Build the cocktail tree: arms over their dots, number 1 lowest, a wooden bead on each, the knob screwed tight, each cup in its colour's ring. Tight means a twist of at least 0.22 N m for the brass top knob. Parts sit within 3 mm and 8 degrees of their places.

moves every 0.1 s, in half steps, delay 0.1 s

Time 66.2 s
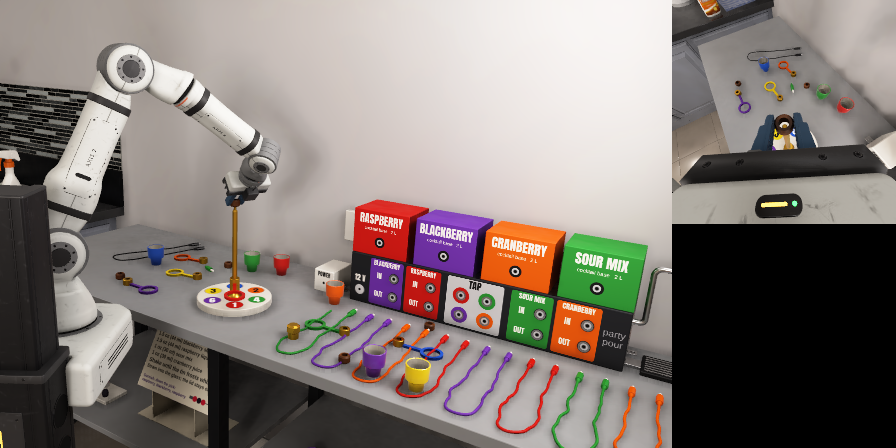C515 R434592643457565562582500557026e393504563

R500526500
R500534500
R500548500
R500572500
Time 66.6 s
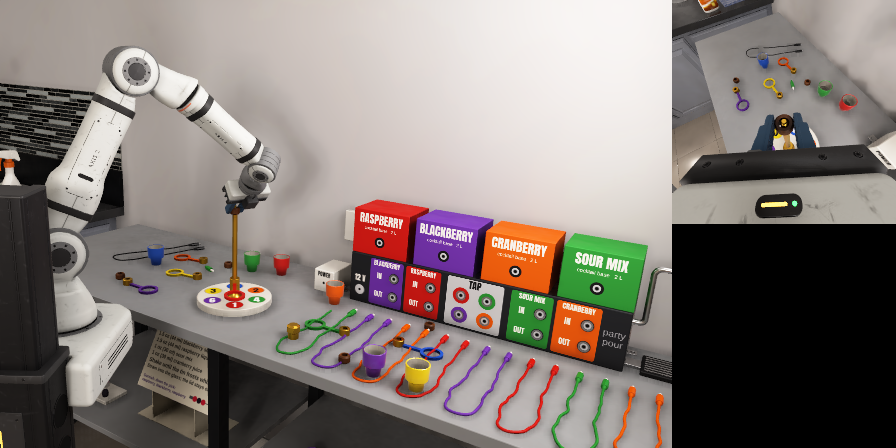C515 R434598643457565562582500557026e395505564

R500592500
R500606500
R500612500
R500614500
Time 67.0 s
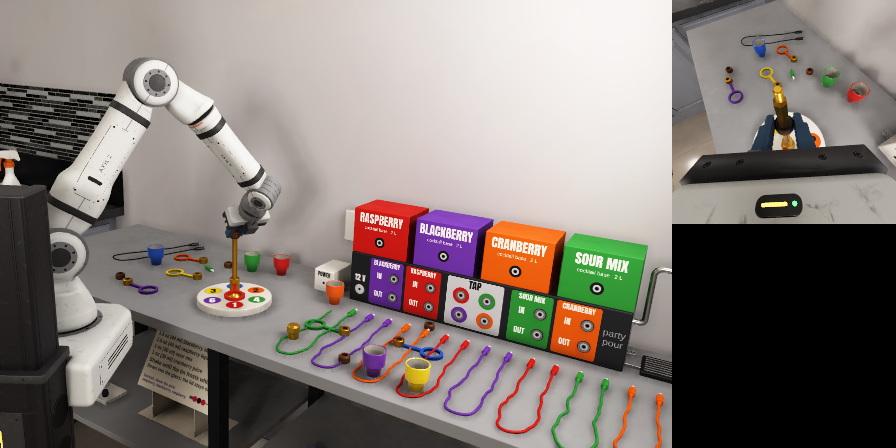C515 R434616643457565562582500557026e403511570

R502608499
R499592498
R499572498
R499548498
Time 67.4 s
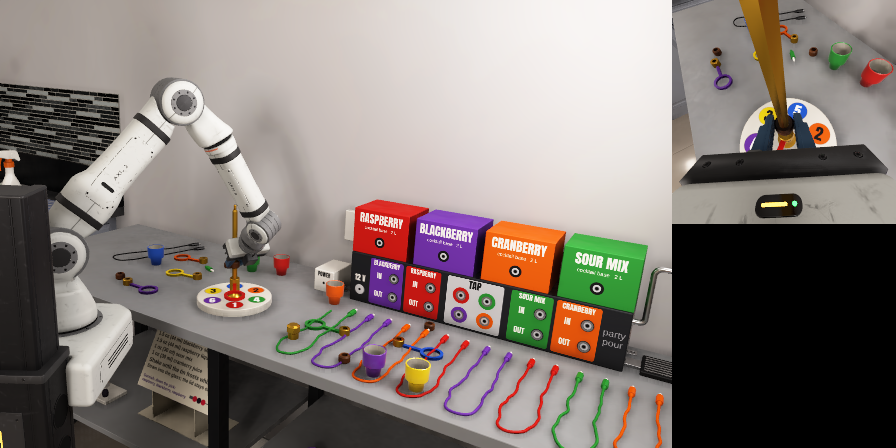C515 R434637643457565562582500557026e415520577

R500530500
R500516500
R500508500
hold
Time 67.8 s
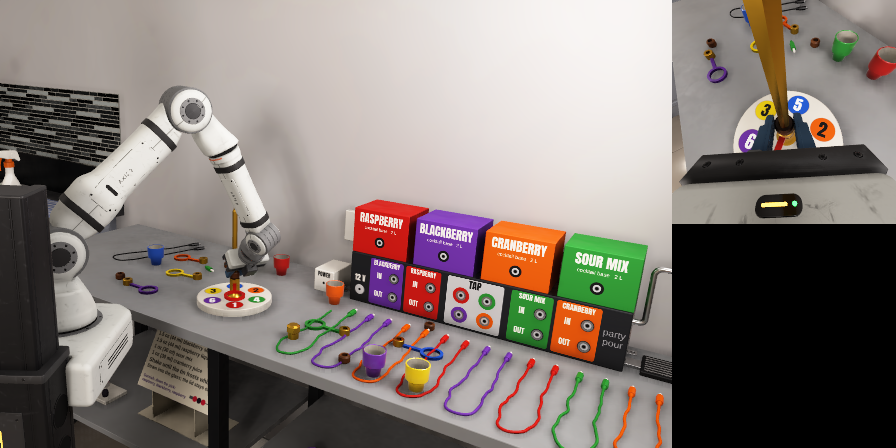C515 R434643643457565562582500557026e419525579

hold
R500500500
hold
hold
R500500500500500500516
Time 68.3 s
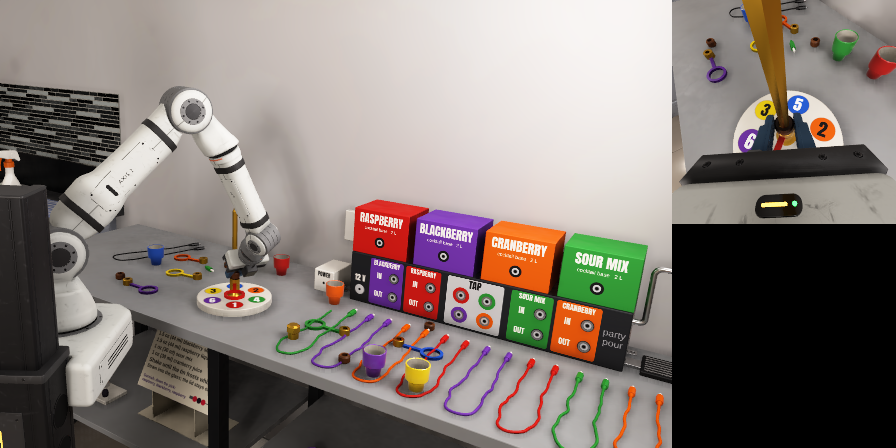C515 R434643643457565562582500557026e419525580

hold
hold
hold
hold
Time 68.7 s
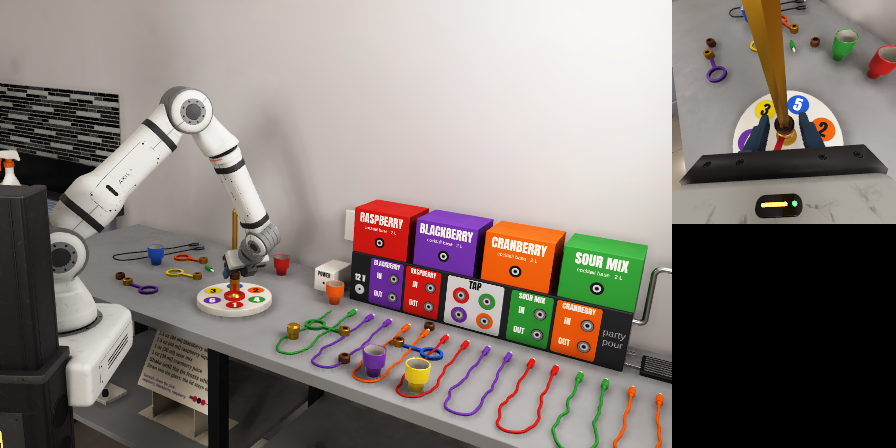C515 R434643643457565562582500557042e419525580

hold
R506492492
R511482483
R524464466
R536446456499500498508
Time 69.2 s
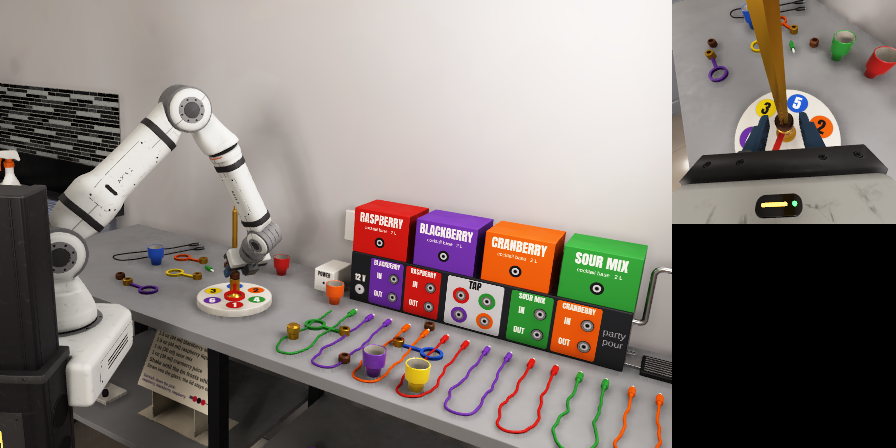C515 R435641641457565562582500557042e419524578

R550424455497504499500
R558412467497508499500
R559410501495512498500
R556418540492516496500
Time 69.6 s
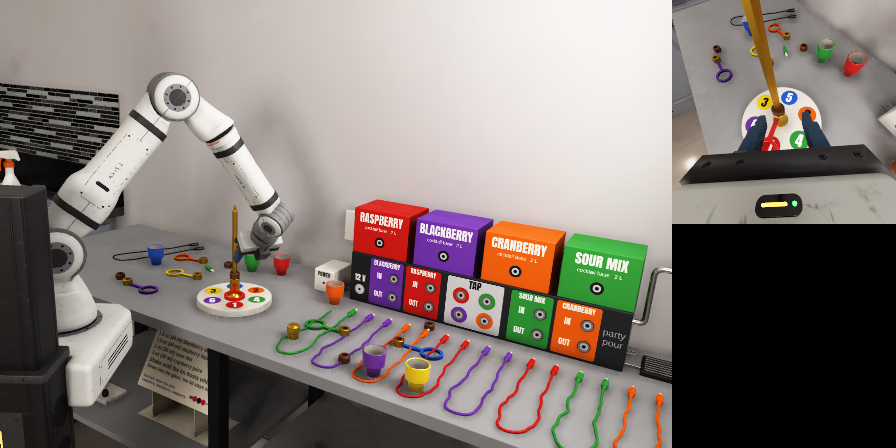C515 R446626633460567563584500554050e415517569

R549432580490518495500
R542444608490522495500
R528458624492522494500
R513470631492520496500
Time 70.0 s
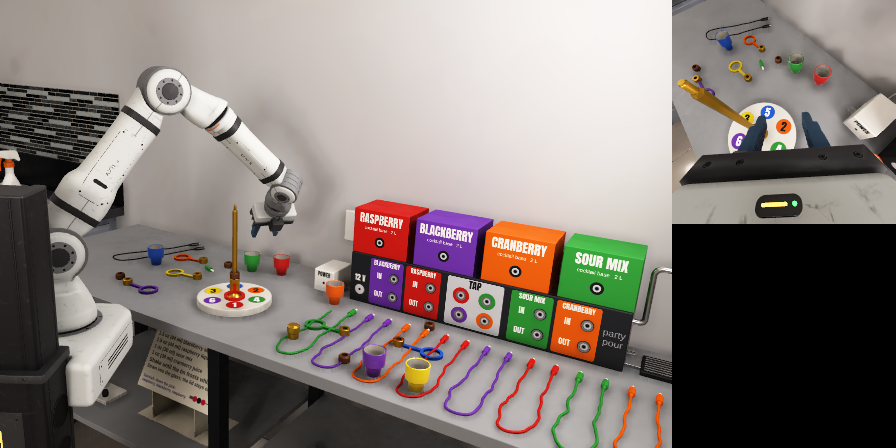C515 R455612650471572563591500542050e409515571

R493486634495516498500
R474502632497512497500
R450520623
R432532615502502499500
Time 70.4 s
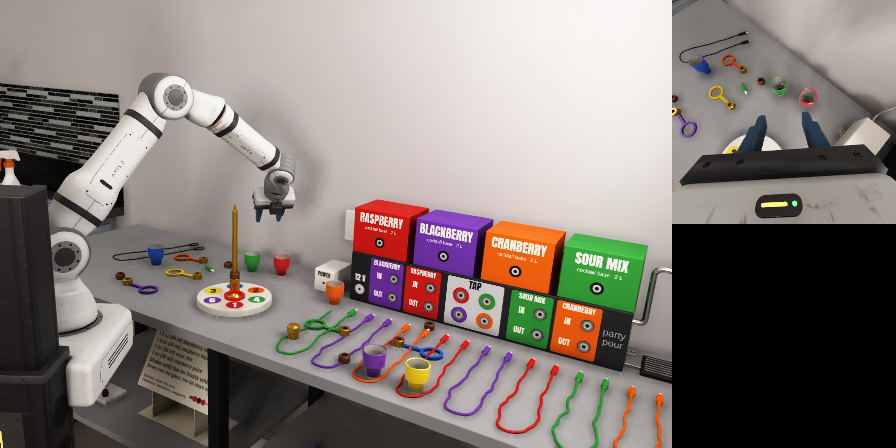C515 R453610676478575562594500533050e407518583

R419544602503498501500
R411552590505494502500
R402560578507490502500
R398562571508488504500
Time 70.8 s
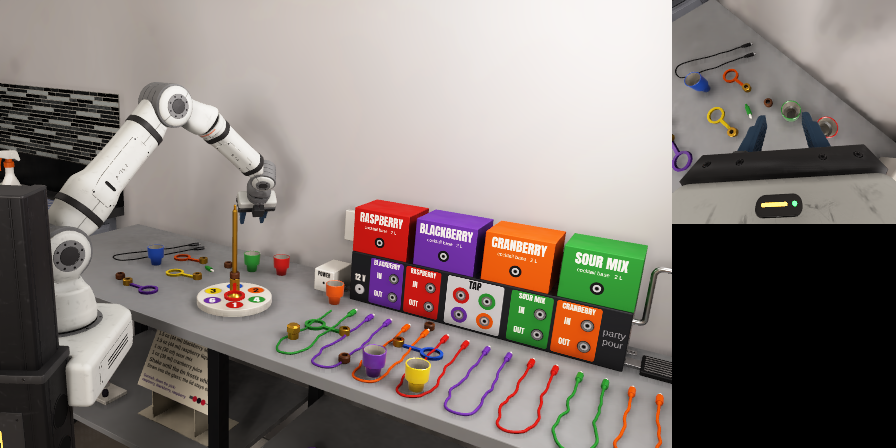C515 R436619696476574563594500535050e403524595

R396566566508488504500
R398566565508486504500
R399568562508486504500
R401568562508488504500
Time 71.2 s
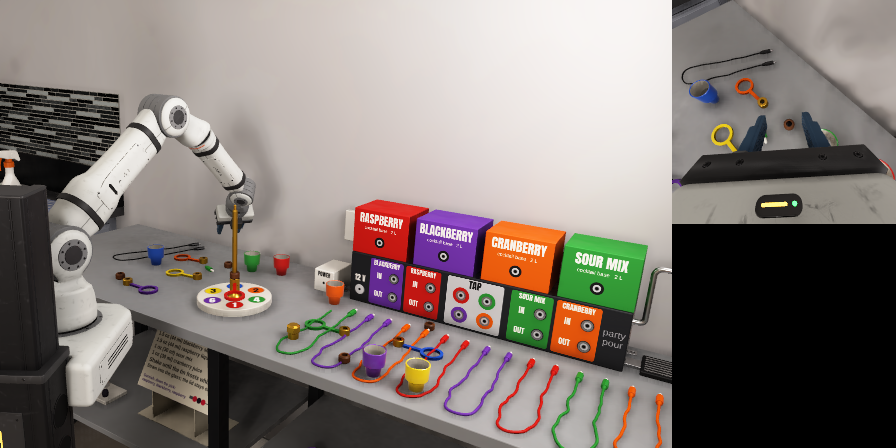C515 R415632710469570564590500544050e399531607

R411566556507490502500
R424560550507490502500
R447548535
R466538524503496503500
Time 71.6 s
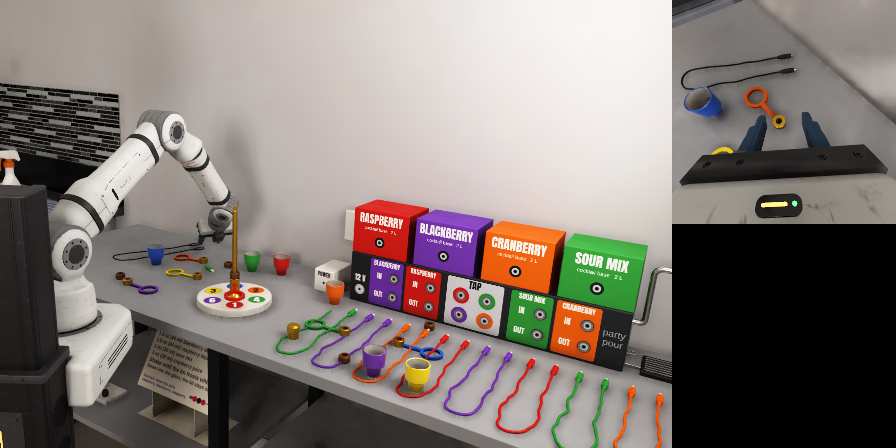C515 R398645721463567565587499550050e394542618

R482524515
R490518508
R495510504
R498506501
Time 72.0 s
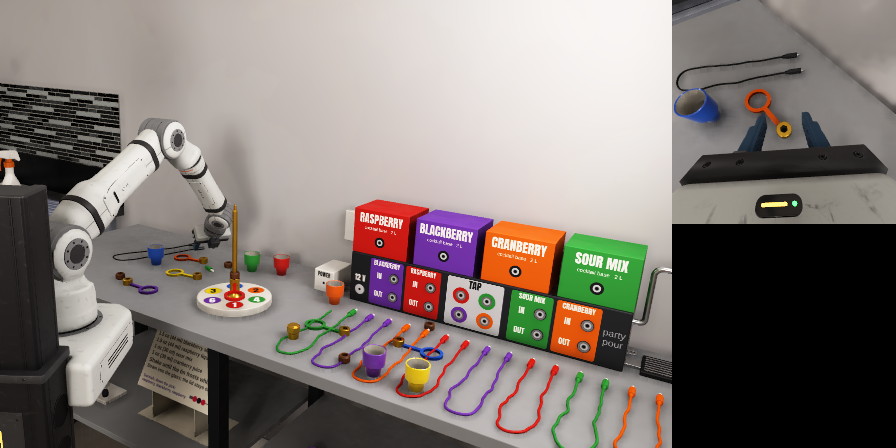C515 R394651724462566565586500551050e393547623

hold
R500500500
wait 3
R498510501500498500500
R496522501500498500491
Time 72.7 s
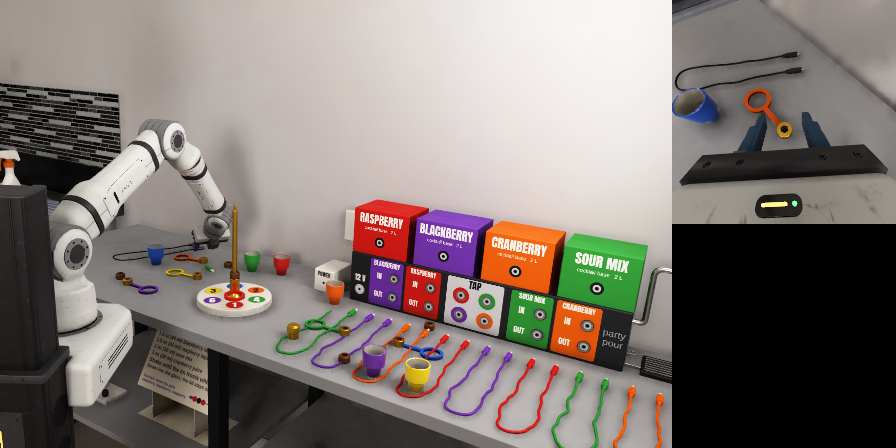C515 R394651724462566565586500551050e393548623

R494536502
R496540501
R497536499500498500500
R500526500
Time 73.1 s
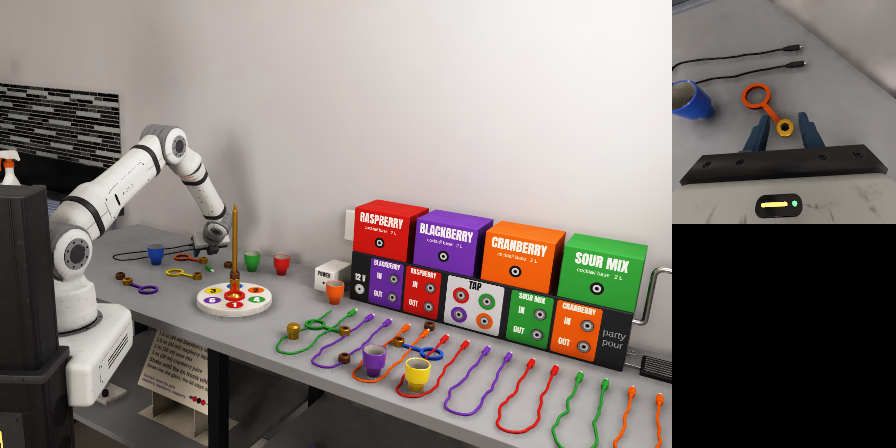C515 R393657724461566564586500552041e393552625

R500516500
R500508500
hold
hold
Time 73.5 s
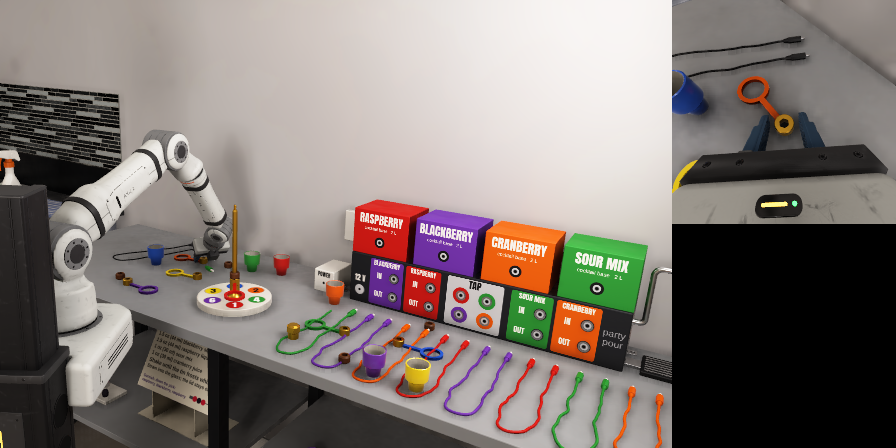C515 R393661724460566564585500552041e394555627

R500500500500500500460
hold
hold
hold
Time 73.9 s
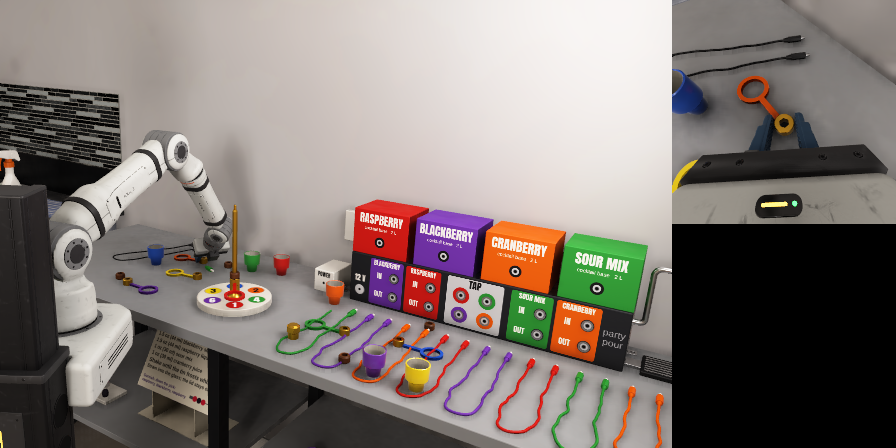C515 R393661724460566564585500553027e394555627

hold
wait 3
R499488498
R499472498
R496444495502498499500
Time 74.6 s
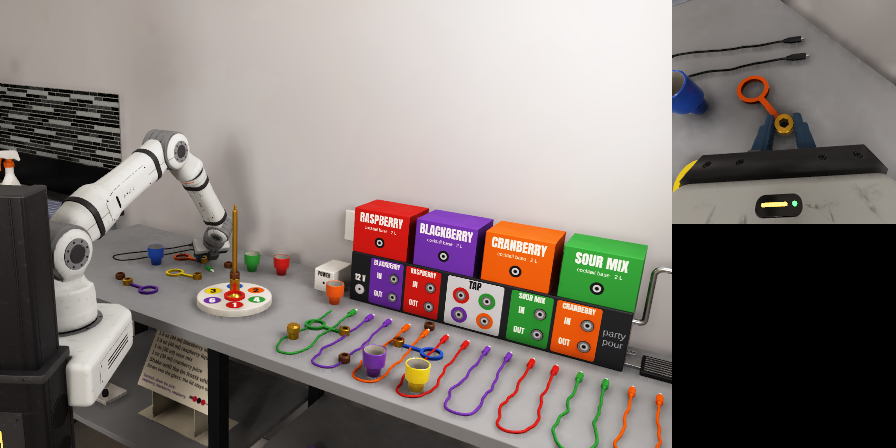C515 R393660724460566564585500552026e394555626

R494420489500492500500
R486396473500480500500
R479384457500464500500
R467388435500448500500
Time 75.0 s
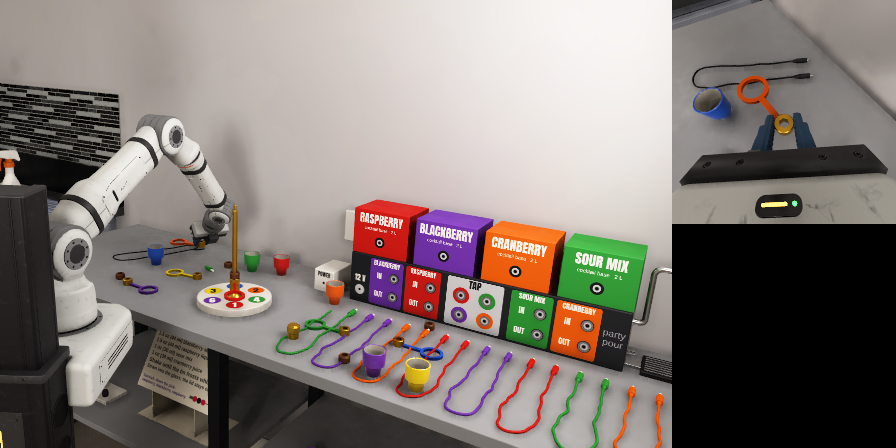C515 R391643721455566561580499560026e392545621

R459402419500436500500
R455422408498428501500
R456438403498426501500
R458452402498426501500
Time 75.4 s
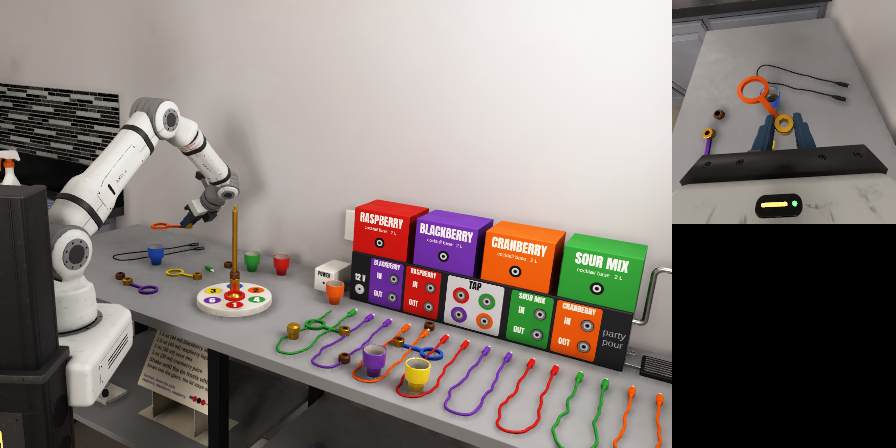C515 R383625704434566536547499588026e392534613

R460462402499426503500
R462470401499424503500
R464476402500424500500
R467478404500424500500
